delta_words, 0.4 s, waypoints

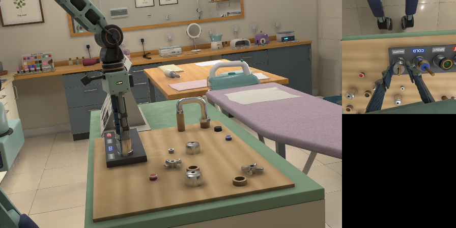R -180 330 1174, 1 100 0, -38 0 92, 45. Base. Camera 436, -2 24 97, 99 10 0

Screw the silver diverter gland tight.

R right 1 ccw 7 B500500500
